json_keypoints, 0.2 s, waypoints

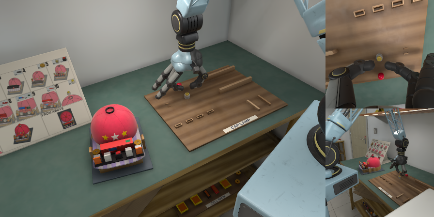R 619 -156 55, 0 0 -100, 53 85 0, 24, tips 0 -25 158, 30 123 158, 0 22 160, -30 124 157. Camera 77 481 656, 56 -52 -64, -71 -70 -6
{"arm": {"points": [618.8, -156.6, 174.9, 607.5, -174.8, 54.9, 630.7, -137.8, 55.0], "thumb": [0.0, -24.6, 158.0], "index": [30.3, 123.4, 158.2], "middle": [0.0, 22.4, 160.0], "ring": [-30.3, 124.4, 157.0]}}

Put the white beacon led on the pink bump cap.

{"arm": {"points": [618.9, -156.6, 159.8, 607.6, -174.7, 39.7, 630.8, -137.9, 39.9], "thumb": [0.0, -24.3, 157.9], "index": [30.3, 126.1, 155.6], "middle": [0.0, 22.5, 160.0], "ring": [-30.3, 124.5, 156.9]}}
